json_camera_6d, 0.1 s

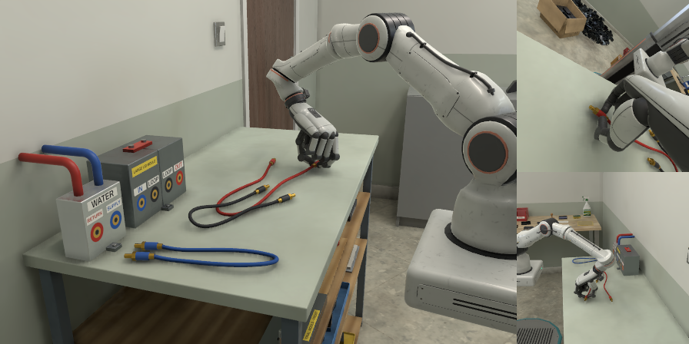R 168 -12 1370, -10 96 27, 79 24 -57, 0, tips 24 52 153, 26 80 156, 9 64 89, -14 61 80, -31 59 72. Base. Camera 442, -2 -95 -32
{"arm": {"position": [0.168, -0.012, 1.370], "rotation": [0.610, -0.154, 0.777, 0.786, 0.237, -0.570], "gripper": 0.000, "thumb": [0.024, 0.052, 0.153], "index": [0.026, 0.080, 0.156], "middle": [0.009, 0.064, 0.089], "ring": [-0.014, 0.061, 0.080], "little": [-0.031, 0.059, 0.072]}, "base": [0.000, 0.000, 0.000]}

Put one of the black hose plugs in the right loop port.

{"arm": {"position": [0.167, -0.005, 1.377], "rotation": [0.603, -0.165, 0.781, 0.792, 0.247, -0.559], "gripper": 0.000, "thumb": [0.028, 0.078, 0.139], "index": [0.032, 0.054, 0.138], "middle": [0.009, 0.064, 0.089], "ring": [-0.014, 0.062, 0.079], "little": [-0.030, 0.059, 0.072]}, "base": [0.000, 0.000, 0.000]}
